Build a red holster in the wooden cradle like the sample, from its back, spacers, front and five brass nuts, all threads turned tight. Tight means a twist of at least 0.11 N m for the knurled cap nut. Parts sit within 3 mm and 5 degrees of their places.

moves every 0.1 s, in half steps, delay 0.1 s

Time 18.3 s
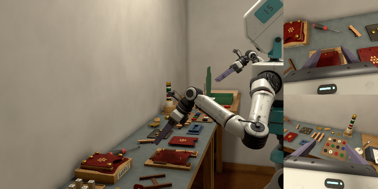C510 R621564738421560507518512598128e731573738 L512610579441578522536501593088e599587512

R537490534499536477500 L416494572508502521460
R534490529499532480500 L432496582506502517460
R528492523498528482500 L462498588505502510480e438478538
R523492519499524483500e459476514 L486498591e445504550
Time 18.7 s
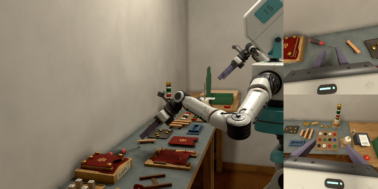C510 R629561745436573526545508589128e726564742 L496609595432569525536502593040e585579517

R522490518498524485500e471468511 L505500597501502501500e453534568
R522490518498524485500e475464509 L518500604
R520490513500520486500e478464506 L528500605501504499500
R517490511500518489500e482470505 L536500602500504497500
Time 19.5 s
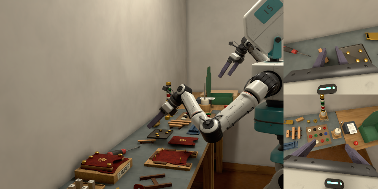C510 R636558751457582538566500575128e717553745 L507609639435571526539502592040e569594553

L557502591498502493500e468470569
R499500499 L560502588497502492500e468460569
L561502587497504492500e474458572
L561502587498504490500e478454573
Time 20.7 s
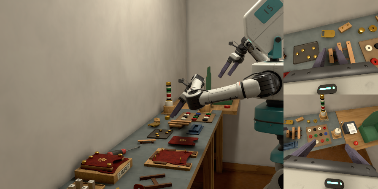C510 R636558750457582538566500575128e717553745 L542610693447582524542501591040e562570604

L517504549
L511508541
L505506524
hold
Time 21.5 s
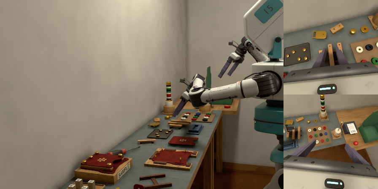C510 R636558750457582538566500575128e717553745 L546612704448582524542500591040e567569615

L488534495
L491538495
L499536499
L500530500
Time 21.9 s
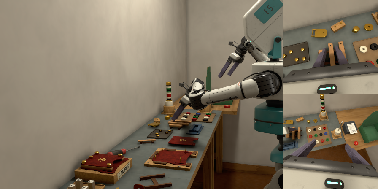C510 R636558750457582538566500575128e717553745 L544618703448582524542500591040e567572613

L500524500
L500512500
hold
hold
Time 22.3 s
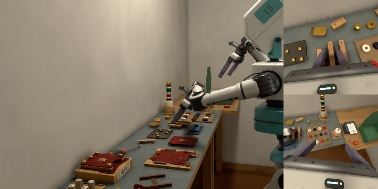C510 R636558750457582538566500575128e717553745 L544623703448582524542500591040e568574613

hold
L500500500500500500469
hold
hold
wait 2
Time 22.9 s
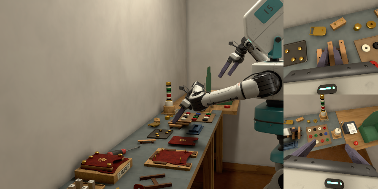C510 R636558750457582538566500575128e717553745 L544623703448582524542500591021e568574613

hold
L500496500
L500474500
L500448497
L496442480
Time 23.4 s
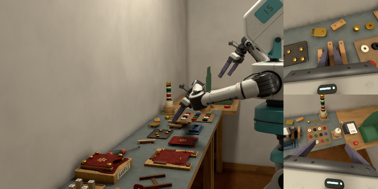C510 R636558750457582538566500575128e717553745 L544619703448582524542500591020e568573613

L491450459
L488468437
L483484421500498500500
L481494409
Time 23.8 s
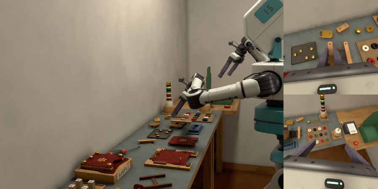C510 R636558750457582538566500575128e717553745 L542609692448582525542500591020e562569606

L480500402499498499500
L477502399
L475502395499496499500
L475500395
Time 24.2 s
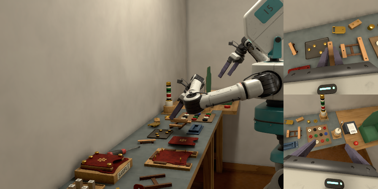C510 R636558750457582538566500575128e717553745 L537609670448582524541499591020e556571586

L475502395
L475502395497498500500
L476500393
L478500395500498500500
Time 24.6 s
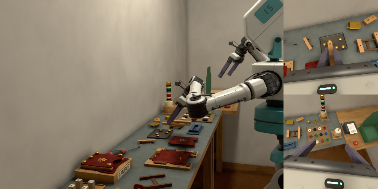C510 R636558750457582538566500575128e717553745 L532609647447582523540500592020e556570562

L478500395500496500500
L478500395
L479500396
L479500399500498500500
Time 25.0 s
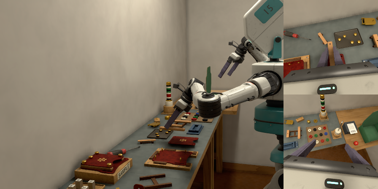C510 R636558750457582538566500575128e717553745 L527609623447582522538500592020e563564537

L481500403
L484500409499498499500
L487500414
L492500421500498500500
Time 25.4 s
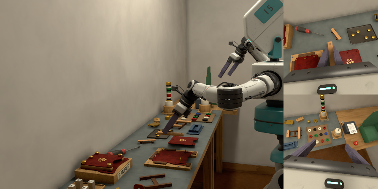C510 R636558750457582538566500575128e717553745 L523609602447582521537500593020e577552517

L500500426
L508502433499498501500e560462465
L511506442
L507514452
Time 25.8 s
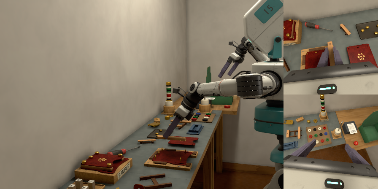C510 R636558750457582538566500575128e717553745 L524609586446582521536500593020e591541507

L504522460
L502526477
L501528493
L500520500
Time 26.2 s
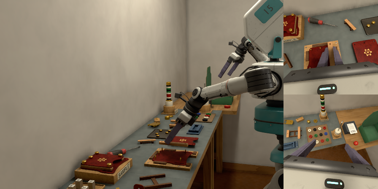C510 R636558750457582538566500575128e717553745 L525614579446582520536500593020e598537504

hold
hold
hold
L501498496501498499500
L501498493
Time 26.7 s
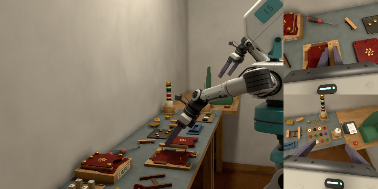C510 R636558750457582538566500575128e717553745 L525616579446582520536500593020e597537504

L500502494
L501506499
L500506500
L501508501
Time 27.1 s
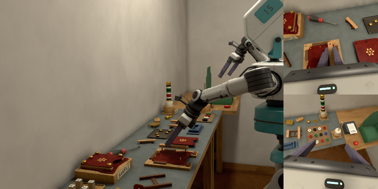C510 R636558750457582538566500575128e717553745 L525616578446582520535500594020e598537504

L500510500
L500512500
L500514500
L500516500
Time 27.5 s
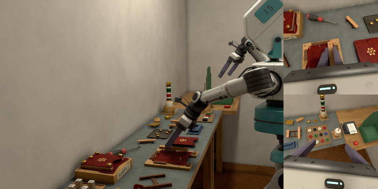C510 R636558750457582538566500575128e717553745 L525618578447582520535499594020e597537504

L500516500
L500512500
L500506500
hold
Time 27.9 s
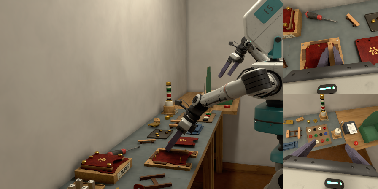C510 R636558750457582538566500575128e717553745 L525622578446582520535500594020e596538505

hold
hold
L500500500500500500520
hold
hold
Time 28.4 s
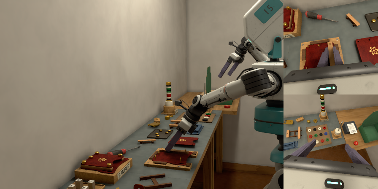C510 R636558750457582538566500575128e717553745 L525622578447582520535500594021e596538505

hold
hold
hold
L500486500
L500460500
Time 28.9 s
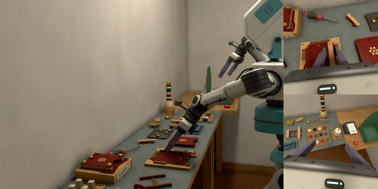C510 R636558750457582538566500575128e717553745 L525622578447582520535500594040e596538505

L498448514
L494456538
L485470563
L477484574
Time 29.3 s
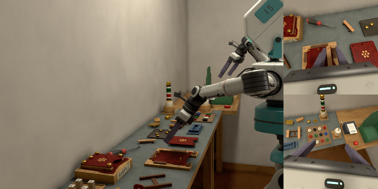C510 R636558750457582538566500575128e717553745 L524612584447582520535500594040e595538505

L479494584500502500500
L485498593
L498500599
L514500603500502500500
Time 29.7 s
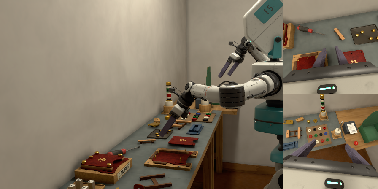C510 R636558750457582538566500575128e717553745 L520610603447582521536500593040e579551515

L525498602
L530498602500502503500e444544590
L533500602
L536500602500502500500
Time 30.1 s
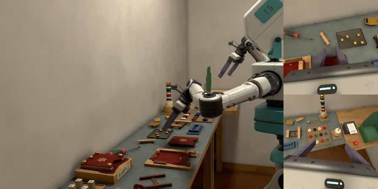C510 R636558750457582538566500575128e717553745 L526610626447582521537500593040e564564535

L537500601
L539502599500502500500
L540502600501504501500
L540500600
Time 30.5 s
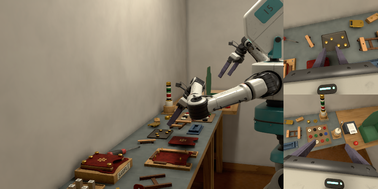C510 R636558750457582538566500575128e716553745 L534610649447582522538500592040e557571559

L540500598500502500500
L543500598e505496603
L543500598501504499500e506476596
L540500595e513478592
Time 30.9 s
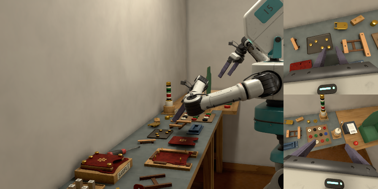C510 R636558750457582538566500575128e717553745 L544610671447582522540501592040e557573584

L539500591e523492587
L537498586501502501500e524480580
L534500581e525472573
L528500575e528478564
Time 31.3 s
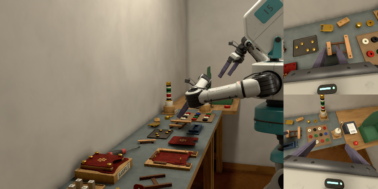C510 R636558750457582538566500575128e716553745 L552610691447582523541501591040e561568604

L526500568501504499500
L523500563
L520502557
L516508548
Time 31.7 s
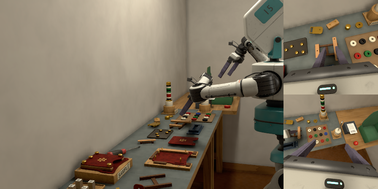C510 R636558750457582538566500575128e716553745 L557610706448582524542500591040e568564618

L511508532
L503502514
L500500503
hold
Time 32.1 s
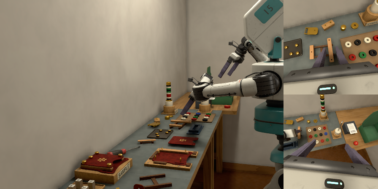C510 R636558750457582538566500575128e716553745 L559611712448582524542500591040e573564624

hold
L494518497
L488534495
R500500500 L491538497
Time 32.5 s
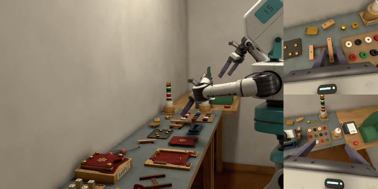C510 R636558750457582538566500575128e716553745 L559614711448582524542500591040e573565624

L497536500
L500530500
L499522499
L500512500
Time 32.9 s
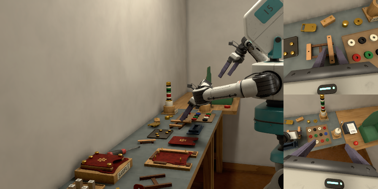C510 R636558750457582538566500575128e717553745 L558621711448582524542500591040e573568623

hold
hold
hold
L500500500500500500469
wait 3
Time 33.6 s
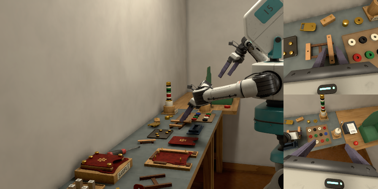C510 R636558750457582538566500575128e717553745 L558622711448582524542500591040e573569623

hold
hold
L499486499
L499460499
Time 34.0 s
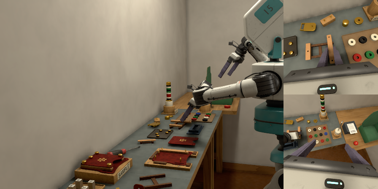C510 R636558750457582538566500575128e717553745 L558622711448582524542500591021e573569623

L497444489
L493444469
L485460445
L478476427500498500500
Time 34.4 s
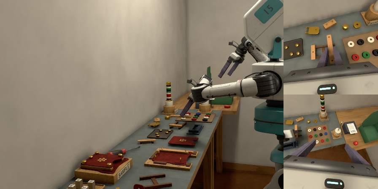C510 R636558750457582538566500575128e717553745 L557612708448582524543500591021e570565620

L473490415
L470498406499498501500
L468502402
L467502398499496499500
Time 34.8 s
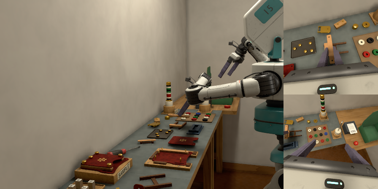C510 R636558750457582538566500575128e717553745 L551609690447581525542500591021e560565604

L465502396
L464502395
L464502395
L465502396
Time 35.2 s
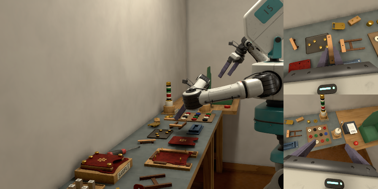C510 R636558750457582538566500575128e717553745 L544609667448582524541499591021e554566581

L465500399499498501500
L465500396499496501500
L467500395
L468500396499498499500
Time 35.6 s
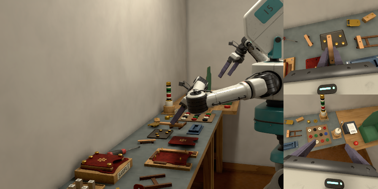C510 R636558750457582538566500575128e717553745 L536609644447581523539500592021e556564556

L470500398
L471500396
L472500395500498500500
L474500393
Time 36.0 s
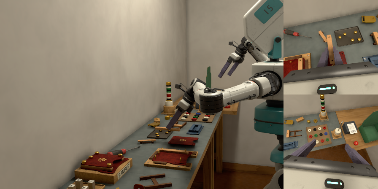C510 R636558750457582538566500575128e717553745 L529609620447582522539500592021e566558530

L478500392500498500500
L482500393
L489500394497498500500e588456435
L495500397497496500500e589462446
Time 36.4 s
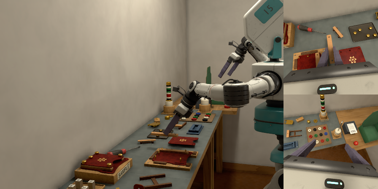C510 R636558750457582538566500575128e717553745 L524609596447582522538499593021e584548511

L499500401e589462457
L504500408e585464467
L506498415e577472476
L504500422500498500500
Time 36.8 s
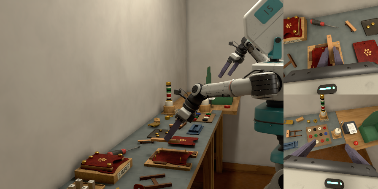C510 R636558750457582538566500575128e716554745 L524609574447582521536500593021e604539501

L503502429
L502506433
L499510442
L498516452
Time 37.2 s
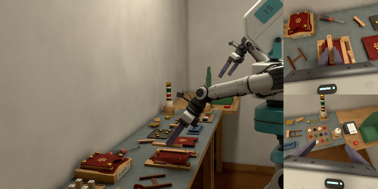C510 R636558750457582538566500575128e717553745 L525609558446582521536500593021e617535498

L499522469
L498528487
L499524499
L500512500
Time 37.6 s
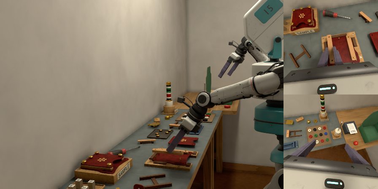C510 R636558750457582538566500575128e717553745 L524614551446582521536500593021e619534498

hold
hold
hold
L501502501500498500500
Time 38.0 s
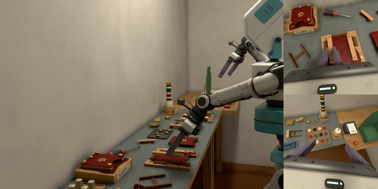C510 R636558750457582538566500575128e717553745 L524616551446582520536500593021e619534498

L501504501
L501506501
L500508500
L500510500
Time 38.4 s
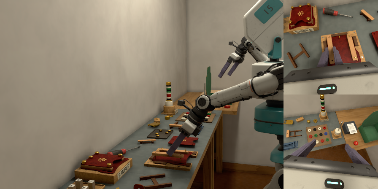C510 R636558750457582538566500575128e717553745 L525617551446582520535500594021e619534498

L500512500
L500514500
L500516500
L500516500
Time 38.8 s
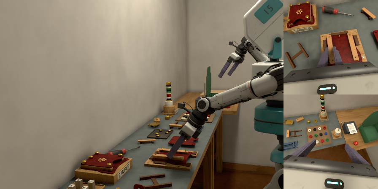C510 R636558750457582538566500575128e717553745 L525620551446582520535500594021e618535498

L500512500
hold
L500502500
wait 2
L500502500500500500520
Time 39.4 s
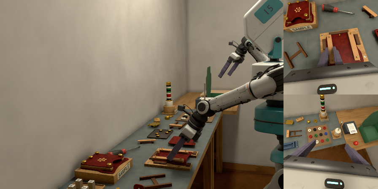C510 R636558750457582538566500575128e717553745 L525622551446582520535500594021e616535498

hold
hold
hold
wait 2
L500484500
